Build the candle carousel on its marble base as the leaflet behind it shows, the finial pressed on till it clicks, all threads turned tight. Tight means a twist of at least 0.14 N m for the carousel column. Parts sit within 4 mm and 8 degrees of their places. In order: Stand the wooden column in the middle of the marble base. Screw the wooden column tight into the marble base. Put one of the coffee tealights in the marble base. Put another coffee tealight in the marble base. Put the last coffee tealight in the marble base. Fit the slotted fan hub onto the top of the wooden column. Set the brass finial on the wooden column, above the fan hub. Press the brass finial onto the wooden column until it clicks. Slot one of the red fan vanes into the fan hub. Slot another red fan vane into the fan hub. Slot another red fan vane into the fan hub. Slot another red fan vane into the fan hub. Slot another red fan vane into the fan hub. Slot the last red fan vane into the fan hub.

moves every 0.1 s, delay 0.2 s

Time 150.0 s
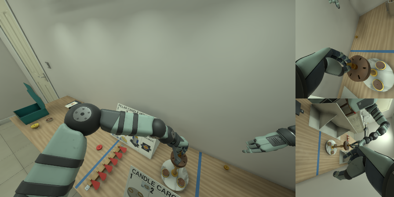C531 R617607315492593536402499480033t513507604i513571605m505536562r491534555e615544244 L541625324501600501410501457003t511468603i522452605m504453605r492465548e455548302

hold
hold
L498505498
hold
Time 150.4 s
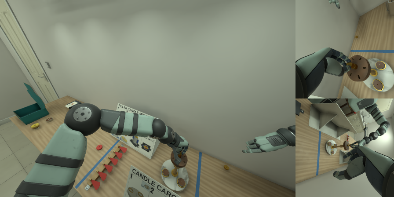C531 R617607315492593536402499480033t513507604i513571605m505536562r491534555e615544245 L541625324501600501410501457002t511468603i522451606m504454605r492465547e455548302

L497506498
L497508498
hold
L497509498
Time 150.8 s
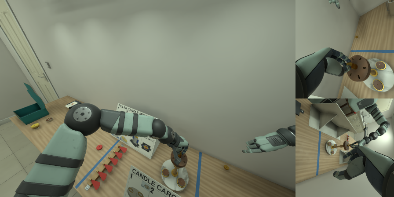C531 R617607315492593536402499480033t513507604i513571605m505536562r491534555e615544245 L541625324501600501410501457003t512468603i521451606m504454604r492464547e455548302

hold
Lt506481492m501508495r500499500
hold
hold
